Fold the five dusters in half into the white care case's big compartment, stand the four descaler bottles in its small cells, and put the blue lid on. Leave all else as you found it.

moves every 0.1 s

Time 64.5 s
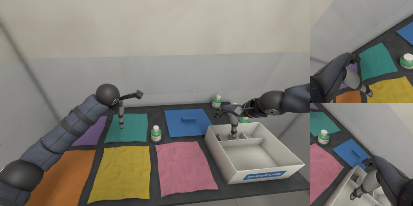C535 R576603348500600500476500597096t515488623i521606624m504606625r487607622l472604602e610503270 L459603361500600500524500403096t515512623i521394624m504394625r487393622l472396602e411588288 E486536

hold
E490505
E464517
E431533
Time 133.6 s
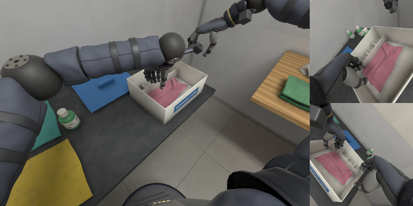C550 R547566376491599505411490544043t515519624i521576625m504577625r488577622l472579610e612523299 L505589352503600497538496407027t515475625i521432625m504432625r488432622l472429609e436543302 E485550

R520482481501503502500t499500500m500498500r500499500 L511516512498499498500t500495500i500505500m500505500r500505500
R520484479501504502500t500504500i500498500m500499500r500499500 L512517513499498498500t500495500i500505500m500505500r500505500l501506500
R519485477501504502500t500499500i500501500m499500500r500498500l500499500 L512518513499498498500t500495500i500505500m500505500r500505500l501506500
R519486477501504503500i500499500m500499500 L511522512t500495500i500505500m500505500r500505500l500506500
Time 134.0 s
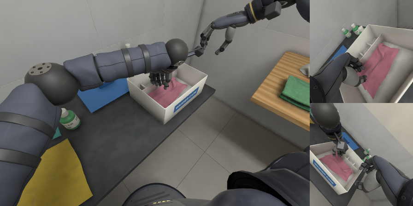C550 R555559367488599508414485549040t515521624i521575625m504576625r488575622l472578610e621528288 L510597358505600494539492408015t515469625i521438625m504438625r488438622l473437609e443548303 E485550

R518488477501504502500t500499500i500501500m500501500l500498500 L509525511499499499500t500497499i500501500m500501500r500504500e514511500
R515490479501504501500i500498500m500498500 L506529508t500493498i500504499m500502499
R512492482500504501500i500501500m500501500 L504530506499500499500t500497499i500502500m500501500
R509494487500503501500t500504500i500498500m500499500 L502528504t500493498i500504499m500502499
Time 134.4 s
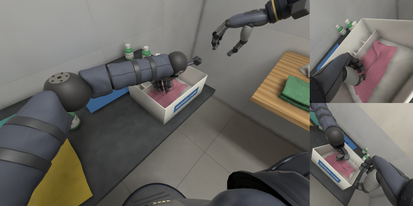C550 R561556360486599510417483554040t515520624i521574625m504575625r488575622l472576610e627537280 L512608361506600493540491409007t515463623i521442625m504441625r488441622l472439609e448554303 E485550

R506496491500502501500t501500500i500501500 L501523503500500499500t501490497i499505498m500503499
R504498493500501500500t500504500i500497500m500498500 L500517501t500502501i500499500m500501500
R502499495500501500500t500499500i500499500 L499512500t500502501i500500501
Rt500499500 L499506500t500498500i500502500m500501500
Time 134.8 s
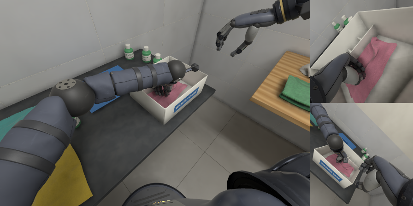C550 R563555356485598510419482556036t515522624i521573625m504574625r488575622l472576610e629541278 L513616361507599492540490409004t515461623i521443625m504442625r488441622l472439609e448558302 E485550

Lt500504501i500499500m500500501
Li500498500
Li500497501
hold
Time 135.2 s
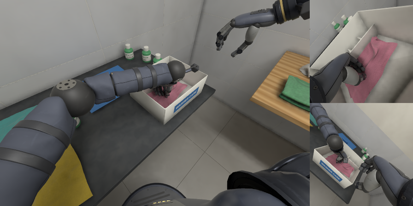C550 R563555356485598510419482556038t515520624i521573625m504573625r488575622l472576610e629541278 L513616361507599493540490409008t515465624i521442625m504442626r488441622l472439609e448559302 E485550

L500500500
L500502500
L499504499
L499502499
L500499500
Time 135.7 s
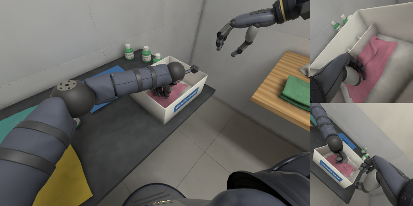C550 R563555356485598510419482556038t515520624i521573625m504573625r488575622l472576610e629541278 L513618361507599493540490409008t515465624i521442625m504442626r488441622l472439609e448559302 E485550

L501499499499500499500
L502500497498500498500
L503501496497500497500
L504501495497500497500
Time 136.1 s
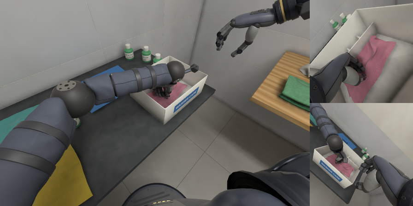C550 R563555357485598510419482556038t515520624i521573625m504573625r488575622l472576610e629541278 L514617360509599490539487409008t515465624i521442625m504442626r488441622l472439609e448560302 E485550

L505502495497500497500
L505502495497500497500
L505502495497500497500
L505502494496500497500
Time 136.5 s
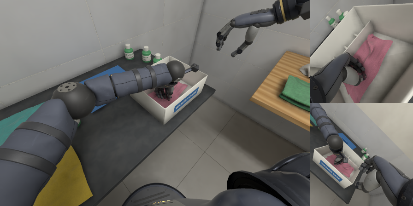C550 R563555357485598510419482556038t515520624i521573625m504573625r488575622l472576610e629541278 L516618358514598486539481410008t515465624i521442625m504442625r488441622l472439609e448561302 E485550

L505502494496500496500m500499500
L505502494497500496500
L504501496497500497500
L503500497
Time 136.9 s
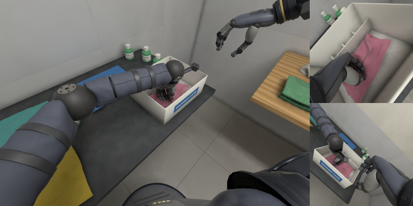C550 R563555357485598510419482556038t515520624i521573625m504573625r488575622l472576610e629541278 L518618356518597482538476411007t515465624i521442625m504443625r488441622l472439609e448562302 E485550

Lm500498500
Lm500498501
hold
Li501499500m500498501
hold
L500500500
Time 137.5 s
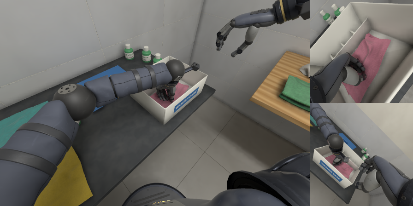C550 R563555357485598510419482556038t515520624i521573625m504573625r488575622l472576610e629541278 L518618355519596480538474411008t515465624i522442625m504442625r488441622l472439609e448562302 E485550

L500495500m499498501
L499489500500501500500
L498486500500504501500i499500500
L498486498500508501500m500501500
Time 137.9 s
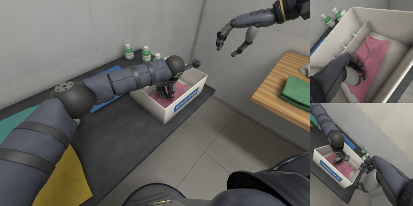C550 R563555356485598510419482556038t515520624i521573625m504573625r488575622l472576610e629541278 L518614355517596480534475410009t515465624i521441625m503440626r488441622l472439609e447560302 E485550

L499491496500513502500
L498495495500516503500
L498498495501516503500
L498499495501516503500
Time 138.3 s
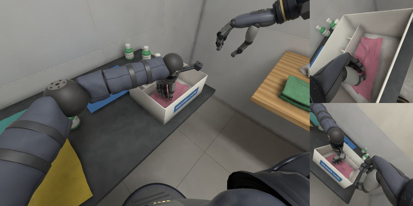C550 R563555356485598510419482556038t515520624i521573625m504573625r488575622l472576610e629541278 L517612353508597478514477404009t515465624i521441625m503441626r488441622l472439609e444559302 E485550

L499499495501517503500
L498499494501517503500
L498499494501516502500e490496500
L498500493501516501500e489496500
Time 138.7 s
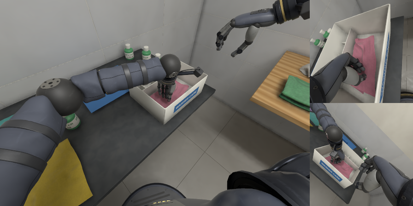C550 R563555356485598510419482556038t515520624i521573625m504573625r488575622l472576610e629541278 L516611351499598478491478403009t515465624i521441625m503441626r488441622l472439609e441558302 E485550

L498500492501516501500
L499500492502516500500
L500500491502517499500
L500501490502517499500
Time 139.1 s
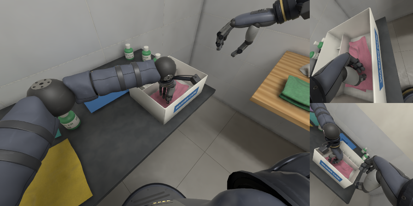C550 R563555357485598510419482556038t515520624i521573625m504573625r488575622l472576610e629541278 L516611347494598482468481407009t515465624i521441625m503441626r488441622l472439609e436558302 E485550

L500502489503516499500
L501503488503516498500
L501506487502516498500
L501509487502515499500
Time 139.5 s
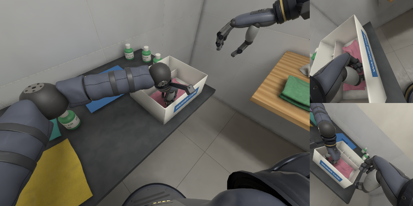C550 R563555357485598510419482556038t515520624i521573625m504573625r488575622l472576610e629541278 L516613343493599487449485416009t515465624i521441625m503441626r488441622l472439609e430561301 E485550

L500512491501509499500
L500513496500504500500
L500508499
hold
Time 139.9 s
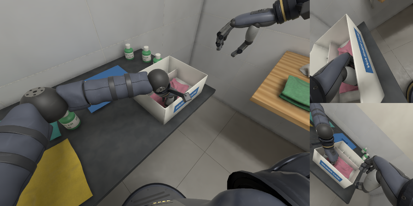C550 R563555356485598510419482556038t515520624i521573625m504573625r488575622l472576610e629541278 L516618341492599488441486420009t515465624i521441625m503441626r488441622l472439609e429563300 E485550

L500500499
L500500499
hold
L500503500
L500505500
